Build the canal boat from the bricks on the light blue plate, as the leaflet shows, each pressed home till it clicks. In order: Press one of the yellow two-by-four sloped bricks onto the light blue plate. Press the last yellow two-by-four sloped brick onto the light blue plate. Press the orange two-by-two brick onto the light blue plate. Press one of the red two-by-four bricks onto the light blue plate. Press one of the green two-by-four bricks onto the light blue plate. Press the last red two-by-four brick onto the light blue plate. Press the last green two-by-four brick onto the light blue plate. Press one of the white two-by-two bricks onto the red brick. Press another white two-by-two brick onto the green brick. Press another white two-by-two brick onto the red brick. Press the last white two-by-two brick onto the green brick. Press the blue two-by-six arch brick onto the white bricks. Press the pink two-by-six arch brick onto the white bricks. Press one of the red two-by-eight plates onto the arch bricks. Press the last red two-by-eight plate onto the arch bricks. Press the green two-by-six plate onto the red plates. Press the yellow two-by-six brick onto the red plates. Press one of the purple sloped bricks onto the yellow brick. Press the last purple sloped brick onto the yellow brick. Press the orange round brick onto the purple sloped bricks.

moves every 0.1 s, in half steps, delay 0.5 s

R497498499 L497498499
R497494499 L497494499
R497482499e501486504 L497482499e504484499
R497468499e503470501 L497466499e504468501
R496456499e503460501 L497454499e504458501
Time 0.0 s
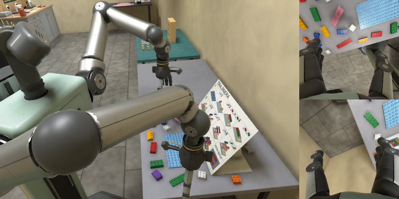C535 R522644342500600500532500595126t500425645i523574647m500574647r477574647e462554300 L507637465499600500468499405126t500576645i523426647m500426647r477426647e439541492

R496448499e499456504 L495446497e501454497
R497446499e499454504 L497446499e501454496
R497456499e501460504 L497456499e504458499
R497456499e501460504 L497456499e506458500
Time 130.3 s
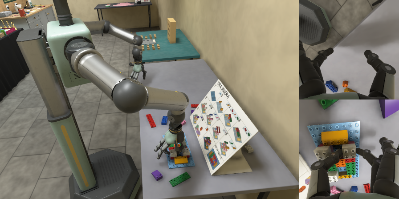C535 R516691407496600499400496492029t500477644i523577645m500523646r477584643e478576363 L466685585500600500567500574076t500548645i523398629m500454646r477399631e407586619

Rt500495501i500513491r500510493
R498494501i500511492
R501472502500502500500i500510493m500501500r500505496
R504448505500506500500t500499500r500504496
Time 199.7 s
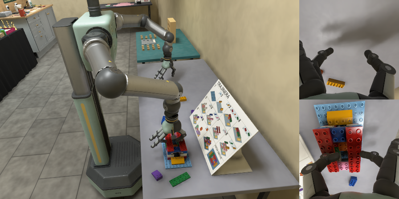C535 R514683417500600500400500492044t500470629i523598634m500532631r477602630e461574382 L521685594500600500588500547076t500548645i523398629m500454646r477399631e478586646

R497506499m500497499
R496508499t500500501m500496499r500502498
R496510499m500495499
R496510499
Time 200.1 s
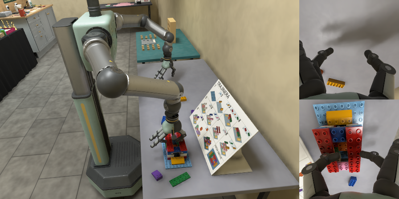C535 R514684417498600500400498492043t500470628i523601631m500531631r477601630e463574383 L521685594500600500588500547076t500548645i523398629m500454646r477399631e478586646

Rt500500502m500495499
Rm500495499
Rm500494499
Rt500497502m500497499
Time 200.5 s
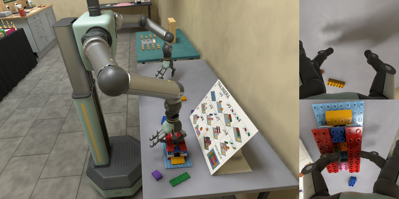C535 R514684417498600500400498492043t500470628i523602629m500531631r477601631e463574383 L521685594500600500588500547076t500548645i523398629m500454646r477399631e478586645

R495510497t500494504m500500501
R493510498t500493504
R491510499m500501502
R491510499t500493504m500503502
Rt500493504m500504502
Rt500493504m500506502
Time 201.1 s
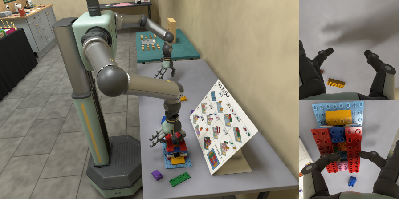C535 R514684417499600500400499492042t500470628i523603629m500530630r477601631e463574383 L521685594500600500588500547076t500548645i523398629m500454646r477399631e478586645

hold
R496512499t500494503m500501500
Rt500494503
Rt500494503
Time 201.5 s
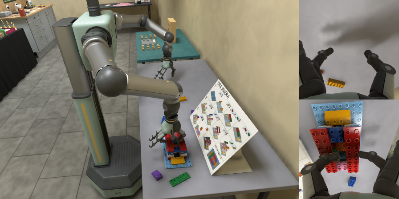C535 R513684417499600500400499492044t500467630i523603629m500529631r477601631e462574382 L521685594500600500588500547076t500548645i523398629m500454646r477399631e478586645

R499510498
R500502500
R502494499t500500499m500499498r500502498
R495488504501500502500t500503499m500498500
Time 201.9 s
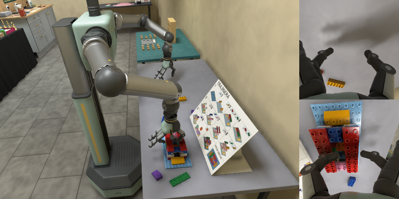C535 R513684417500600499400500492050t500465631i523603629m500533633r477601631e461574382 L521685594500600500588500547076t500548645i523398629m500454646r477399631e478586645

R488484508501500496500t500510496i500496503m500489497r500499500
R488486508501500496500t500516494i500494505m500480492r500497503
Rt500500498i500501499m500502499r500503497
Rt500500499i500503498m500504501r500505496
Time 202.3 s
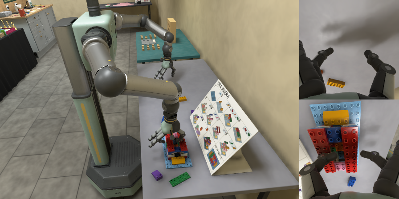C535 R513683417499600500400499492053t500462632i523603629m500533632r477601631e462574382 L521685594500600500588500547076t500548645i523398629m500454646r477399631e478586645

R500500500t500498501m500508503
Rt500498501m500505501
hold
R496498499
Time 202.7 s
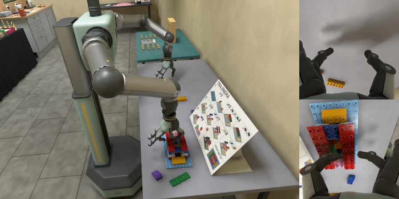C535 R512681419501600500400501492028t500473628i523599632m500519627r477598634e459573381 L521685594500600500588500547076t500548645i523398629m500454646r477399631e478586646

hold
Rt500499500
R498500501
hold
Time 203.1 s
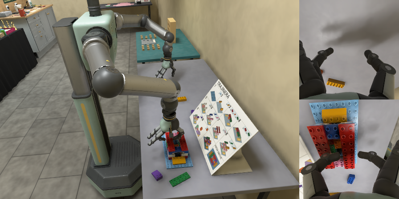C535 R512681418500600500400500492040t500470629i523603629m500528630r477602629e459573381 L521685594500600500588500547076t500548645i523398629m500454646r477399631e478586645

hold
R498494501t500505500m500497500
R499492503t500508500m500493500
R501494504t500511500m500490500
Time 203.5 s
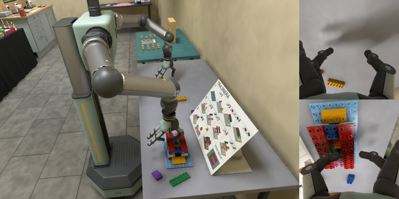C535 R512681418500600500400500492043t500469629i523603629m500530630r477602629e459573381 L521685594500600500588500547076t500548645i523398629m500454646r477399631e478586646

Rt500511500m500489500
Rm500489500
R498500501t500507500m500495500
Rm500496500
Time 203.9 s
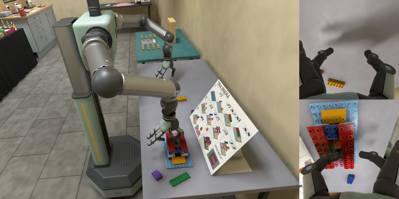C535 R512681418501600500400501492038t500472629i523603629m500527630r477602629e458573381 L521685594500600500588500547076t500548645i523398629m500454646r477399631e478586646

Rt500499498i500499501m500494497r500499501
Rt500497499i500500499m500499500r500500499
R498500501t500501500m500500501
R498504501t500503499i500500499m500496499r500499500
